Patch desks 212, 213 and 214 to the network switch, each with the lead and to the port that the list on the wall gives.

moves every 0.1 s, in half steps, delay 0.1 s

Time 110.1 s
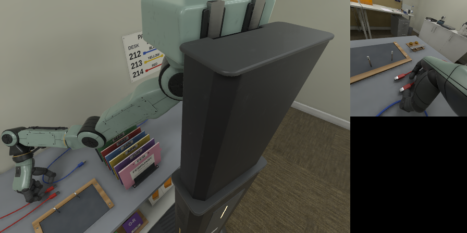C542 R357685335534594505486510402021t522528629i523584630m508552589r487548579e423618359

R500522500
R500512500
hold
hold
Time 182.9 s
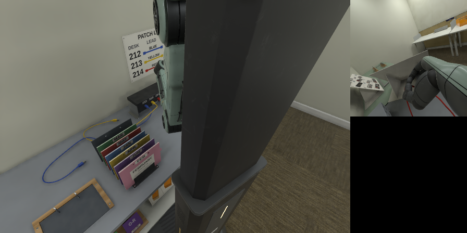C542 R527625500528547584595498469000t523546628i526562631m508554578r487551570e498620378

Rm500500501
hold
hold
hold
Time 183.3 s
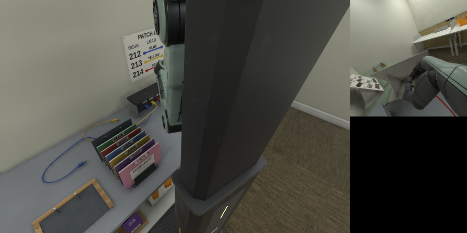C542 R527625500528547584595498469000t523546628i526562631m508554579r487551570e498620378

hold
hold
hold
hold
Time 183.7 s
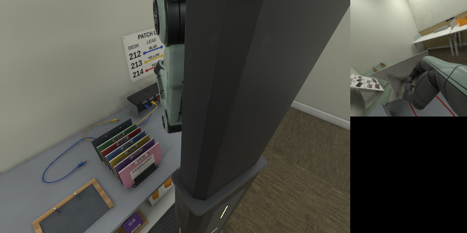C542 R527625500528547584595498469000t523546628i526562631m508554579r487551570e498620378

hold
hold
hold
hold
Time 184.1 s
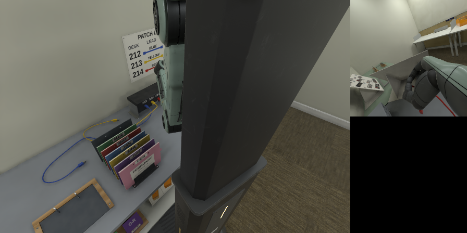C542 R527625500528547584595498469000t523546628i526562631m508554579r487551570e498620378

hold
hold
hold
hold
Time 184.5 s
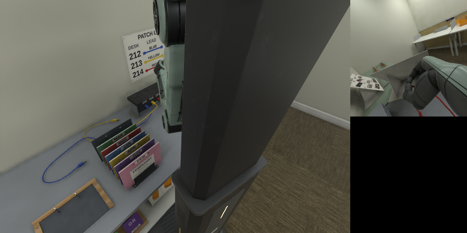C542 R527625500528547584595498469000t523546628i526562631m508554579r487551570e498620378

hold
hold
hold
hold
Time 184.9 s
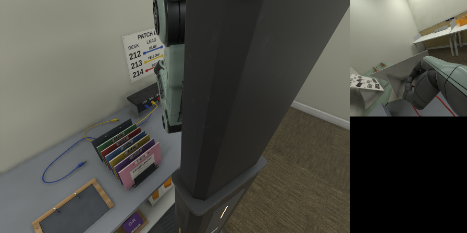C542 R527625500528547584595498469000t523546628i526562631m508554579r487551570e498620378

hold
hold
hold
hold
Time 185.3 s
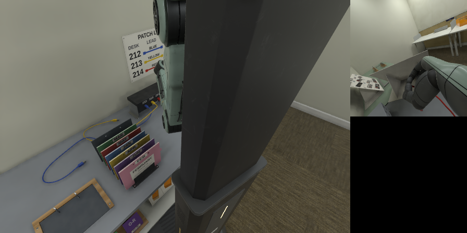C542 R527625500528547584595498469000t523546628i526562631m508554579r487551570e498620378

hold
hold
hold
hold
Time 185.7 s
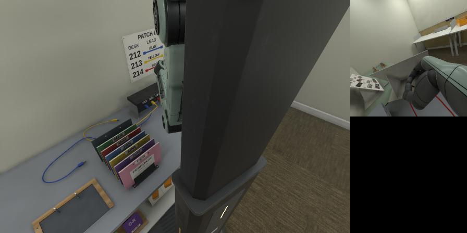C542 R527625500528547584595498469000t523546628i526562631m508554579r487551570e498620378

hold
hold
hold
hold
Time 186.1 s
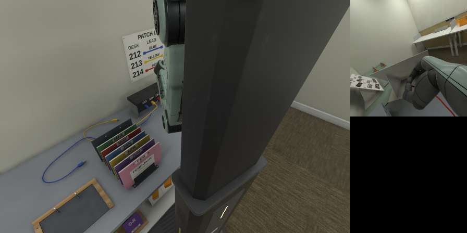C542 R527625500528547584595498469000t523546628i526562631m508554579r487551570e498620378

hold
hold
hold
hold
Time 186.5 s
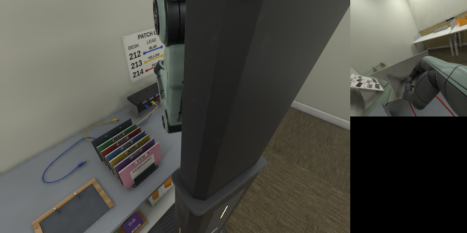C542 R527625500528547584595498469000t523546628i526562631m508554579r487551570e498620378

hold
hold
hold
hold
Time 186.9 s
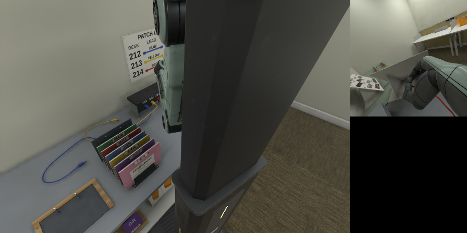C542 R527625500528547584595498469000t523546628i526562631m508554579r487551570e498620378

hold
hold
hold
hold
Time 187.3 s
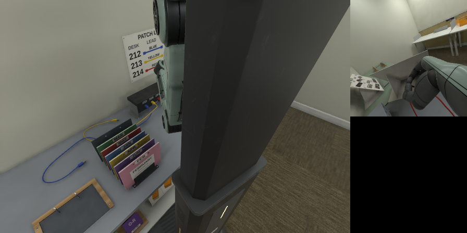C542 R527625500528547584595498469000t523546628i526562631m508554579r487551570e498620378

hold
hold
hold
hold
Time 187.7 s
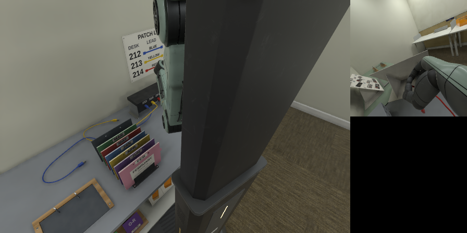C542 R527625500528547584595498469000t523546628i526562631m508554579r487551570e498620378

hold
hold
hold
hold
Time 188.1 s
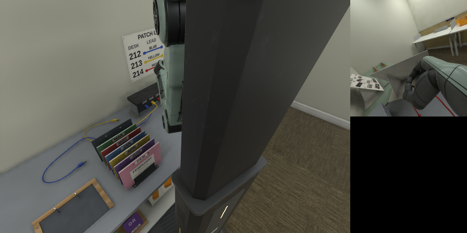C542 R527625500528547584595498469000t523546628i526562631m508554579r487551570e498620378

hold
hold
hold
hold
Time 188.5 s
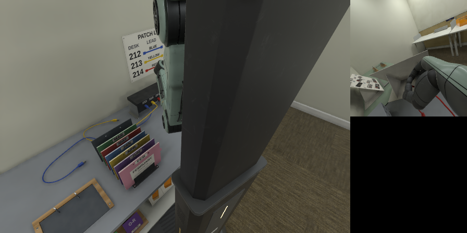C542 R527625500528547584595498469000t523546628i526562631m508554579r487551570e498620378

hold
hold
hold
hold
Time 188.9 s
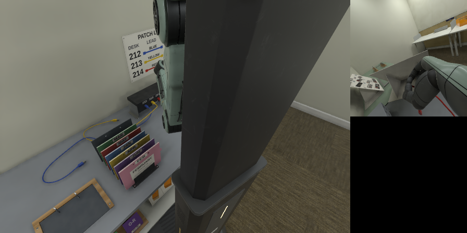C542 R527625500528547584595498469000t523546628i526562631m508554579r487551570e498620378

hold
hold
hold
hold
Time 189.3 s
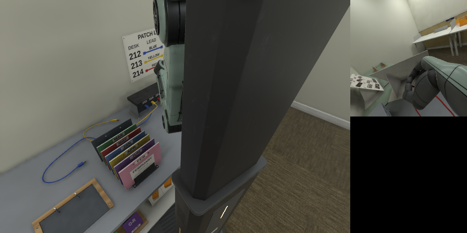C542 R527625500528547584595498469000t523546628i526562631m508554579r487551570e498620378

hold
hold
hold
hold
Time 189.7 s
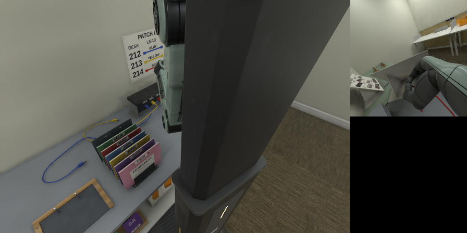C542 R527625500528547584595498469000t523546628i526562631m508554579r487551570e498620378

hold
hold
hold
hold
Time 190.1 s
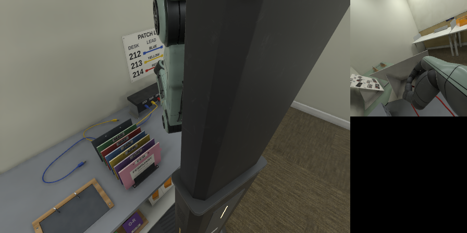C542 R527625500528547584595498469000t523546628i526562631m508554579r487551570e498620378

hold
hold
hold
hold
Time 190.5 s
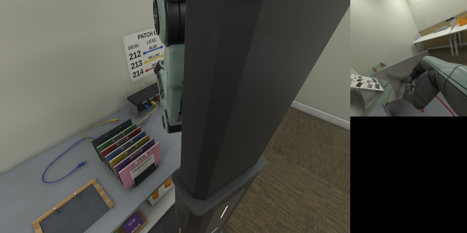C542 R527625500528547584595498469000t523546628i526562631m508554579r487551570e498620378

hold
hold
hold
hold
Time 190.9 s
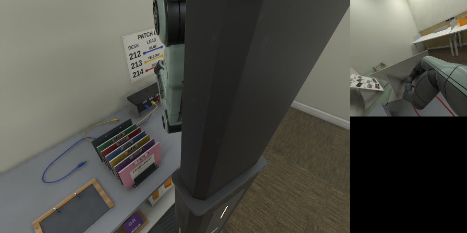C542 R527625500528547584595498469000t523546628i526562631m508554579r487551570e498620378

hold
hold
hold
hold
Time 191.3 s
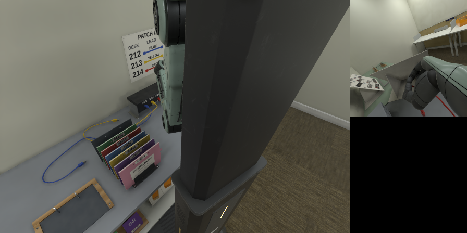C542 R527625500528547584595498469000t523546628i526562631m508554579r487551570e498620378

hold
hold
hold
hold
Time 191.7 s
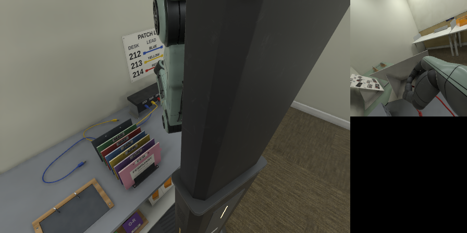C542 R527625500528547584595498469000t523546628i526562631m508554579r487551570e498620378

hold
hold
hold
hold
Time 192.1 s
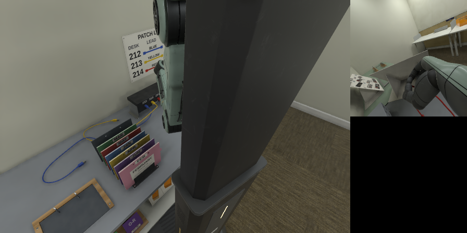C542 R527625500528547584595498469000t523546628i526562631m508554579r487551570e498620378

hold
hold
hold
R503518499495496502500
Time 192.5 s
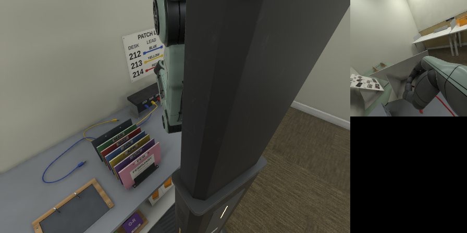C542 R527625500528547584595498469000t523546628i526562631m508554579r487551570e498620378

R505538496487490502500
R508550493485488503500
R510556490482488504500
R511558485480486503500i500495497
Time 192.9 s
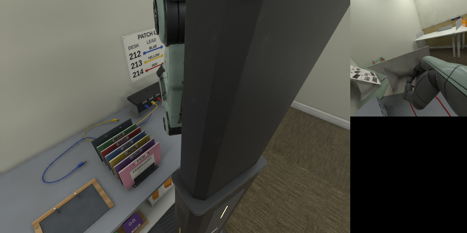C542 R528635499521556580597497476000t523546628i526562631m508554579r487551570e500621375

R513558480480484503500m500500499
R516556472480484503500
R518556469481486501500t500505498r500500499
R519556467482486499500t500504498m500500499r500501499
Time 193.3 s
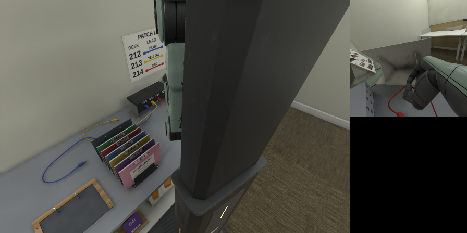C542 R531648494511568573599496488000t523546628i525562631m508554578r487551570e502622369

R520556465482484499500t500504499
R520554465481484501500i501495497
R519554467481486501500r500499501
R519554467482486499500t500505498
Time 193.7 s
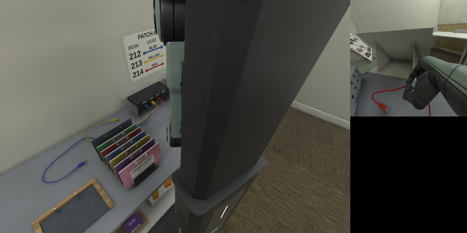C542 R535661486503578563600496501000t523546629i525563631m508554577r487552569e503623361

R519554467482486499500i501494496m500500499r500500499
R516552468485486498500
R514546471487486499500
R514544471488488498500t500506497i502493496
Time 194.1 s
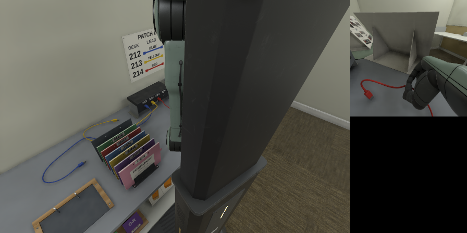C542 R538673478497585553599496513000t523546629i525563631m508554577r487551568e503623355

R514542471488490498500t500507497i502492495
R511540472489490499500t500506497i501493496m500501499
R512538475490490497500i501492495
R509534475490492497500t499504498i500494497r500501499
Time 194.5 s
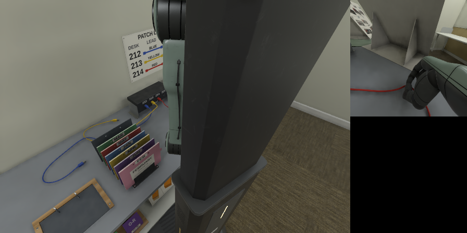C542 R541683471493589544598497522000t523546629i525563632m508554576r487551568e503623352

R509528480492492498500t500505497i501494496
R504516489
R501504498t500503498i501495497m500499501r500499501
Rm500499502r500499502
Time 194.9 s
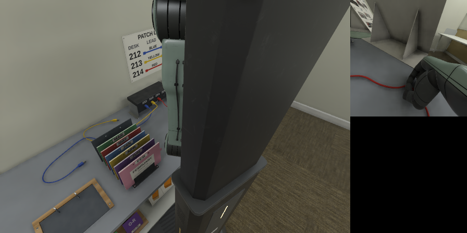C542 R542688468492591540596496526000t523546629i525562632m508555576r487552567e502623350

hold
Rm500500502
Ri501496497r500499501
Rt499499499i500502498m500500502r500499503
Rt499491500i499512499m500498505r500498507
Rt499486501i498518499m500499509r500497508
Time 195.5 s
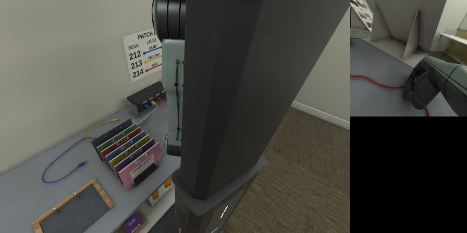C542 R542688468492591540596496526000t523546628i525563631m508554579r487550570e502623350

Rt500487502i498516500r500499507
Rm500501506r500500504
Rt500497499
hold
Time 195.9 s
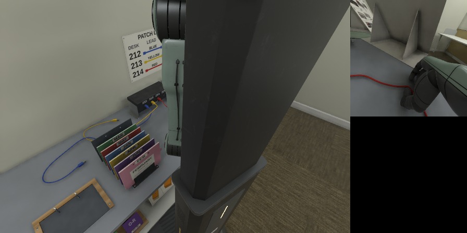C542 R542688468492591540596496526016t522532630i523581630m508552588r487548579e502623350

Rt500499499
hold
R500496500
R497480505
R494464515
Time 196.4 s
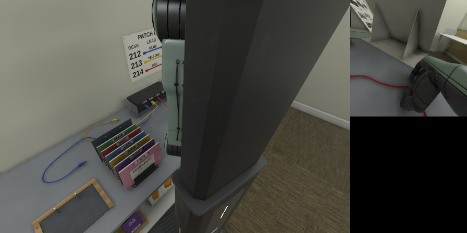C542 R542687468492591540596496526018t522530628i523582630m508553589r487548579e502623350

R488460534502498501500
R480462555505498503500
R474474575508496502500
R470486586510496503500
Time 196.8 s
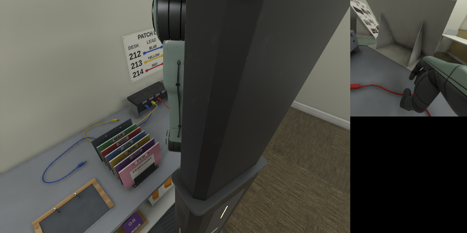C542 R539679478491590543596497527018t522530628i523582630m508553589r487548579e503623355

R468490585511496504500
R471490580511496504500
R477492561510496503500
R485494540
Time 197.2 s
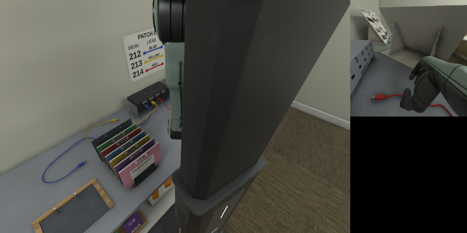C542 R532676497488586549595497530018t522530628i523582630m508553589r487548579e504622369

R492498518503498502500
hold
hold
hold
